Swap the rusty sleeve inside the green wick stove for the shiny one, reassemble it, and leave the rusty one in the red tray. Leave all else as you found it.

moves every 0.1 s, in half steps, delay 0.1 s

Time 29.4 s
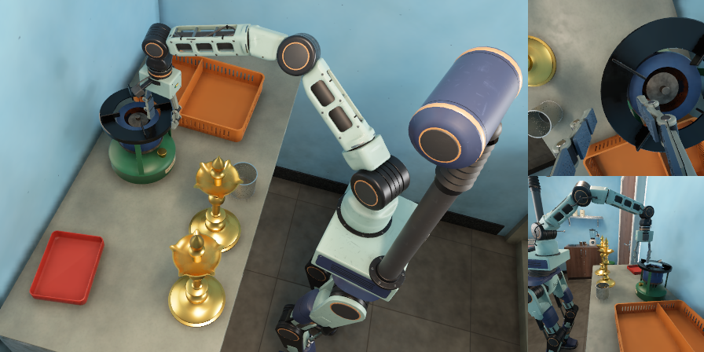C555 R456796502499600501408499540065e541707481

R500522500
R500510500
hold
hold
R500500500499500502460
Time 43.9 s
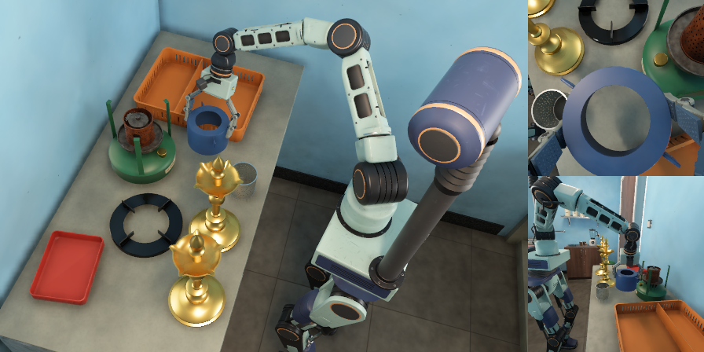C555 R488821512484592465408499540127e574718508

R500572500
R500552500
R499532502
R500512500
hold
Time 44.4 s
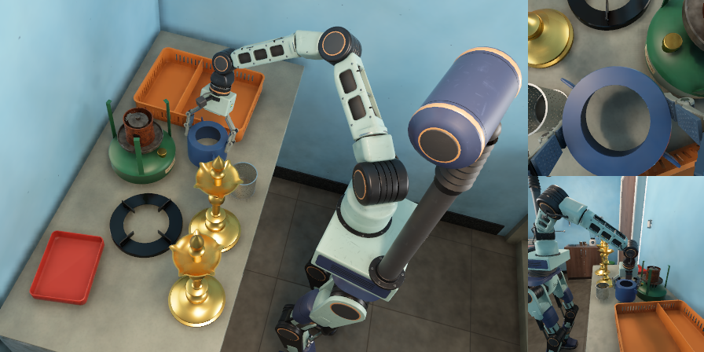C555 R488834512484593466408499540127e571725510

hold
hold
R500510500
R499522502
R499534502
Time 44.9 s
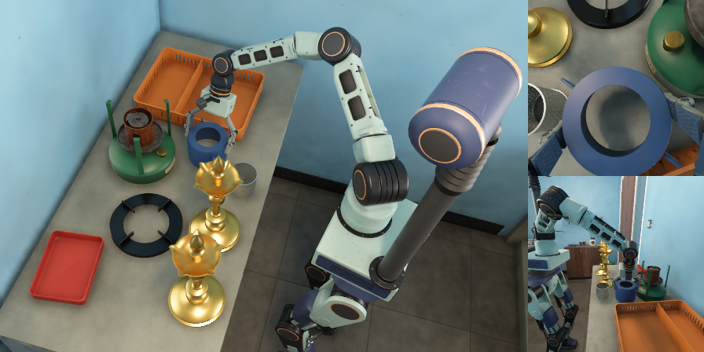C555 R488835512484593466408499540127e571725510

R500538503
R502534501
R500524500
R500512500
hold
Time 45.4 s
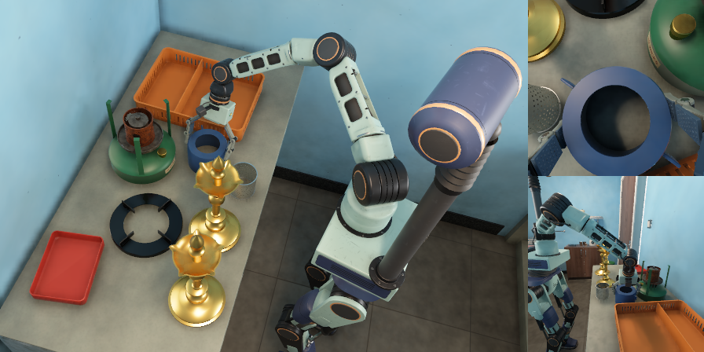C555 R488843512484593466408499540127e569731511

hold
R500502500500500500510
hold
R500502500
hold
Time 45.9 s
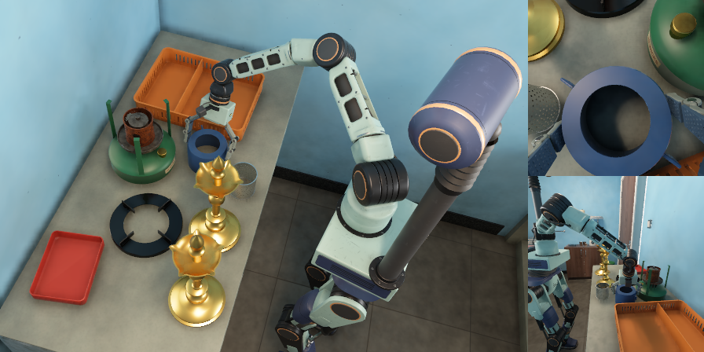C555 R488844512484593466408499540138e569731511

hold
hold
R500488500
R500474500
R500452500e511474496
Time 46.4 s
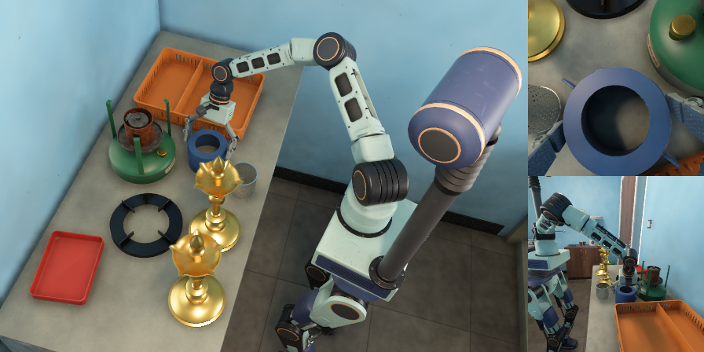C555 R488842512484593466408499540137e569731511

R499434502e514466493
R495422503e510460488
R488416505500502500496e507460485
R478410511499514502500
R467406517496526502492
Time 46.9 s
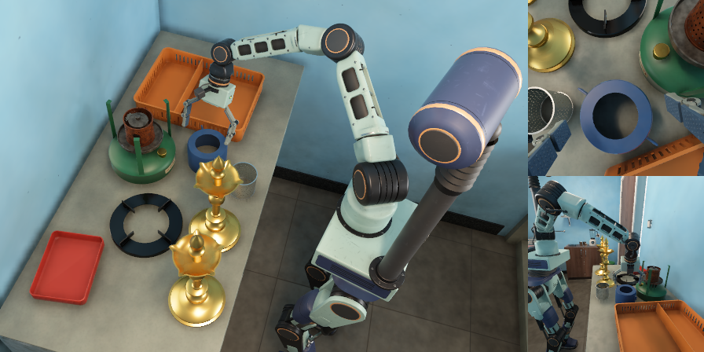C555 R486822514483593467409498542133e572721508

R458406522496532502500
R448410525496534502494
R438422519497536503500
R430436506497536503497
R417450496497536503500
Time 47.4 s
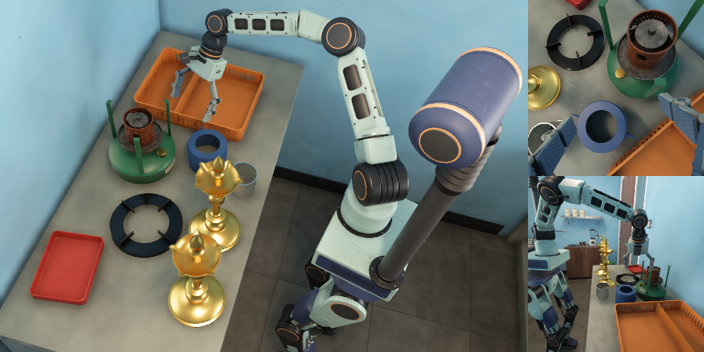C555 R473799519471591472427498568121e570712503

R409468487497536503497
R401486478496536505500
R401496472496534505500
R408500473499530504500
R422500474500524503497
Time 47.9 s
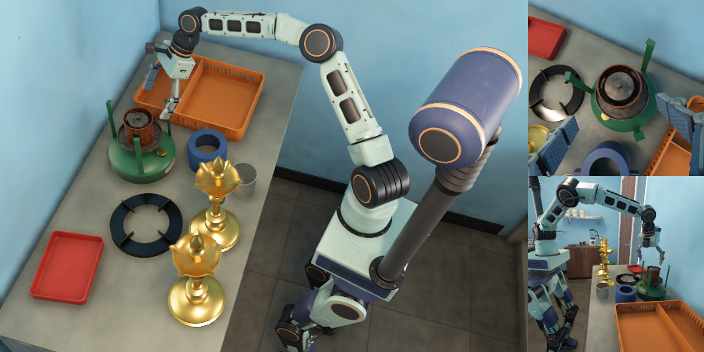C555 R447793515461590480453499588117e556711496

R449500483500516503500
R469500490500510503500
R487500497
R496500499500502500500
hold
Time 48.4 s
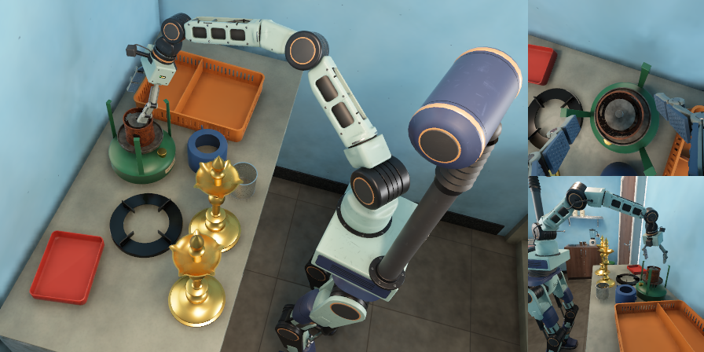C555 R437793511458589484464499593114e547713491

hold
R500508500
R500518500
R500534500499500502500
R500546500
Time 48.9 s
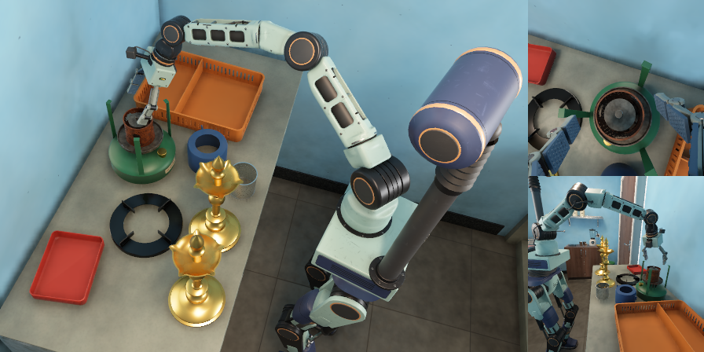C555 R437795511458589484464499593114e546713491

R500550500
R500546500e501520511
R500542500e500522513
R502540501
R500532500
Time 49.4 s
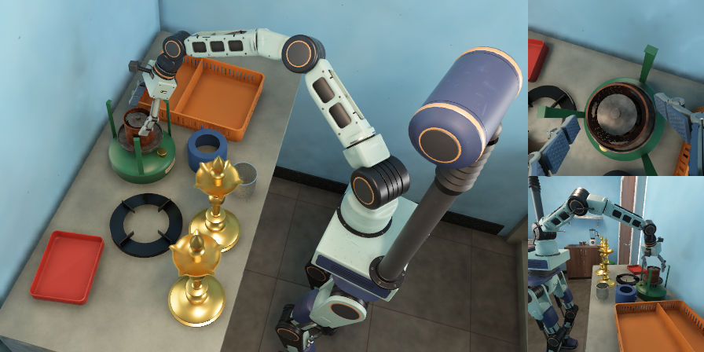C555 R437809511457589484464499593114e546720495

R500522500
R500508500
hold
R500500500
hold
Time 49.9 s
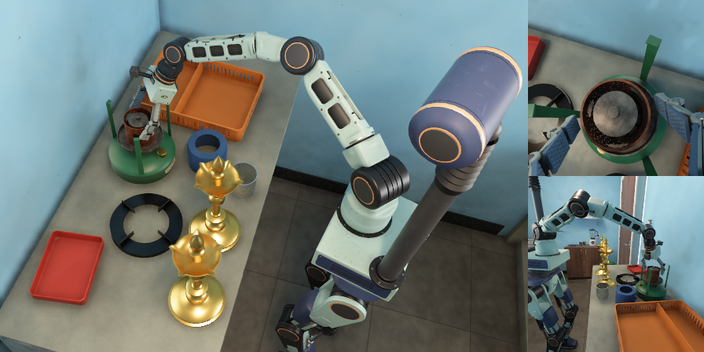C555 R437812511457589484464499593114e545721495

R500500500500500500460
R500500500500500500460
R500500500500500500460
R500500500500500500460
R500500500500500500460
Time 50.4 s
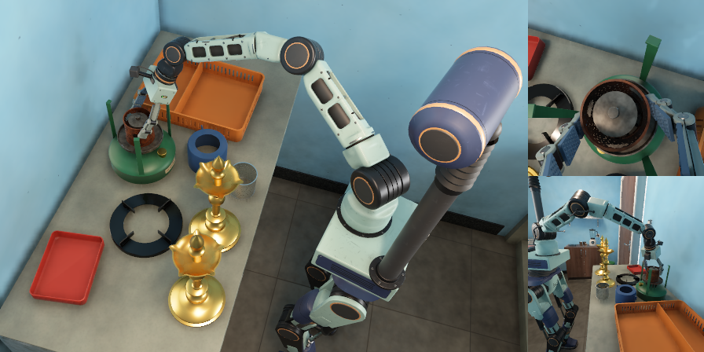C555 R437812511457589484464499593088e545721495

R500500500500500500490
R500500500500500500490
R500500500500500500490
hold
hold
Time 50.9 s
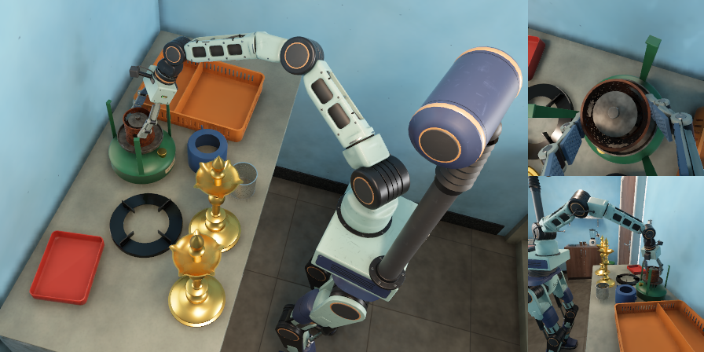C555 R437812511457589484464499593088e545721495

hold
hold
R500490500
R500476500
R501450498
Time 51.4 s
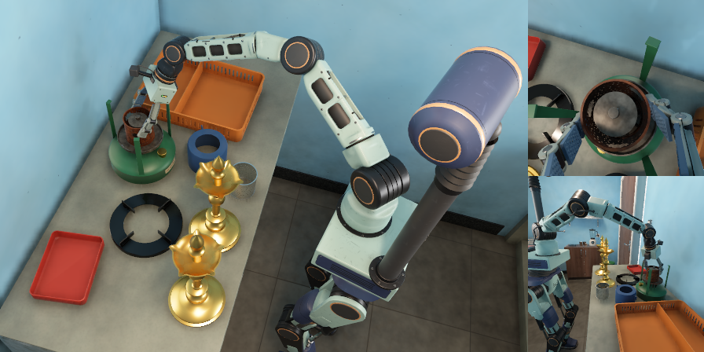C555 R437811511457589484464499593088e545721495

R500430500
R501418498
R500412497
R496414489
R490420474
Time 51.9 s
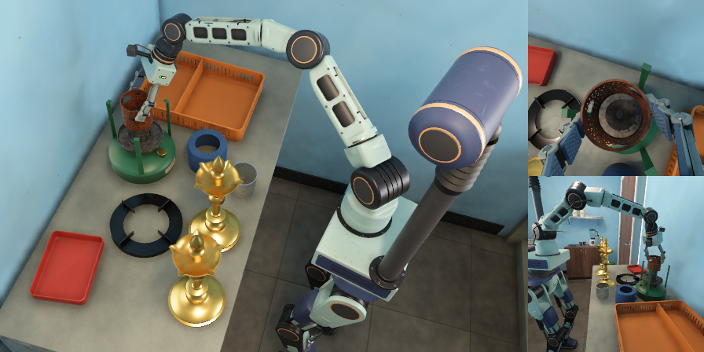C555 R437790511457589484464499593088e548713492

R479438447500502500500
R469458422500504500500
R464484405500506500500
R463502401500508500500
R462518398500506500500
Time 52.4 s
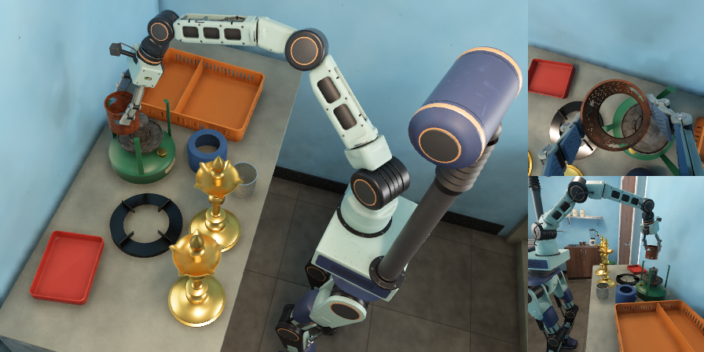C555 R429779492457589486468499595088e545704482

R464528402500506500500
R466542407500506500500e470504464
R466550412500506500500
R466556412499506502500
R468560413499506502500
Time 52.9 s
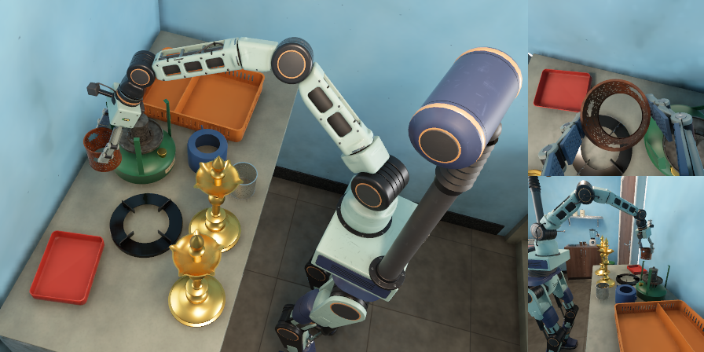C555 R418790464456589489474499597088e534704469

R469560415500506500500
R468560416500506500500
R467560418502506501500
R468560416502506501500
R469560415500506500500
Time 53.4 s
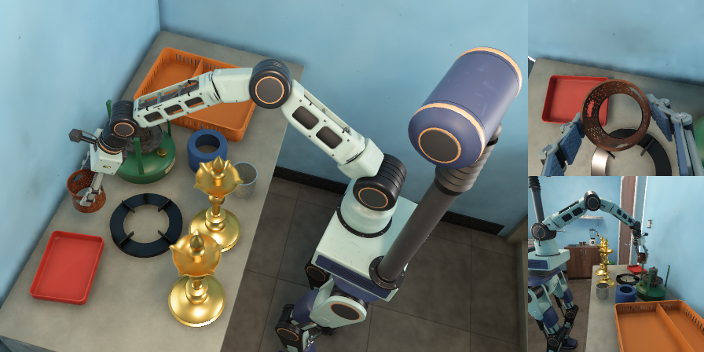C555 R410806444455589491479499598088e524709458

R471560416500508500500
R470560418499508502500
R470558418500506503500
R473554426502504501500
R477544437500504500500
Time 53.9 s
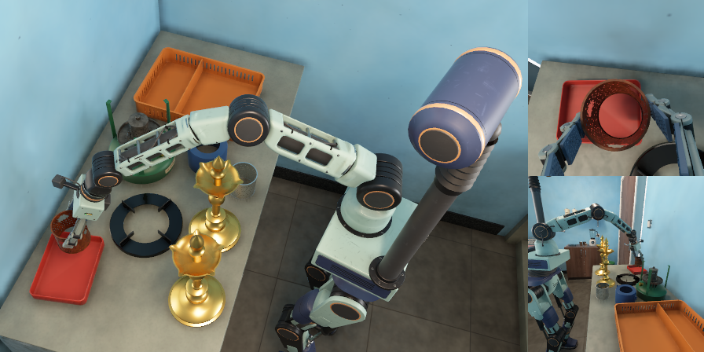C555 R401824419455589494485499599088e511725437

R483528458
R492518475499502502500
R497508487
hold
hold
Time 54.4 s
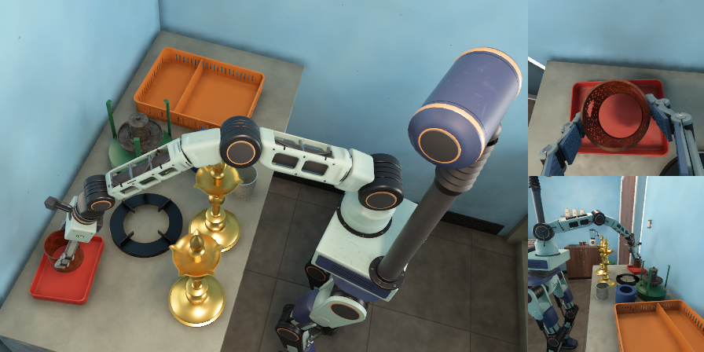C555 R398828412454589495487499599088e509730432

hold
hold
R499508502
R500518503
R500532503
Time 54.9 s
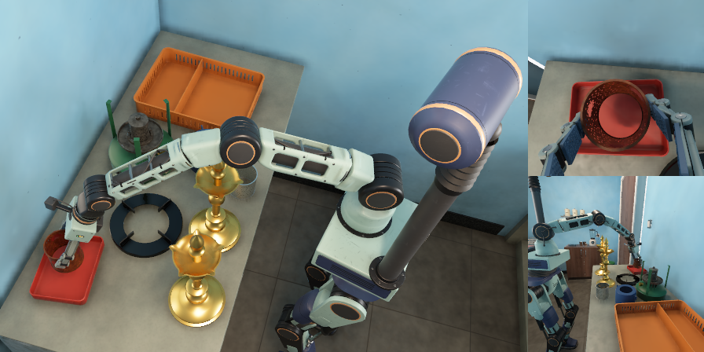C555 R398830413454589495487499599088e509731432

R502542504
R502542501
R500534500
R500526500
R500520500
